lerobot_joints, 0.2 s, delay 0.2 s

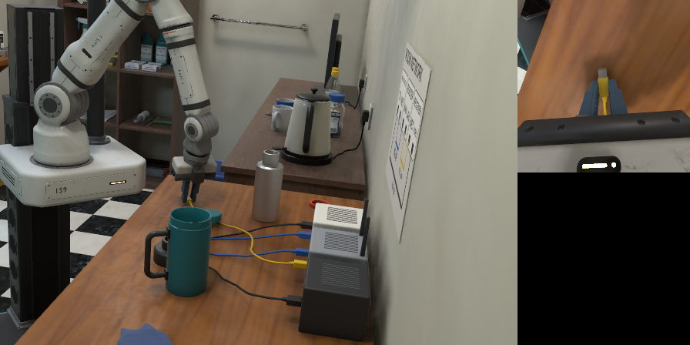R joints -42 30 132 25 30 -150, 288 268 17, -26 5 -96, 20 98 0, 14. Torso joints 455. Base. Camera 1637 -554 627, -75 58 -31, 59 80 9
{"j1.pos": -41.8, "j2.pos": 30.2, "j3.pos": 131.7, "j4.pos": 25.4, "j5.pos": 30.2, "j6.pos": -150.1, "grip.pos": 13, "t1.pos": 455.0, "forward.pos": 0.0, "left.pos": 0.0, "turn_left.pos": 0.0}

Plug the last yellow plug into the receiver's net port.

{"j1.pos": -45.3, "j2.pos": 27.4, "j3.pos": 122.9, "j4.pos": 20.4, "j5.pos": 40.3, "j6.pos": -140.0, "grip.pos": 0, "t1.pos": 455.0, "forward.pos": -0.1, "left.pos": 0.0, "turn_left.pos": 0.0}
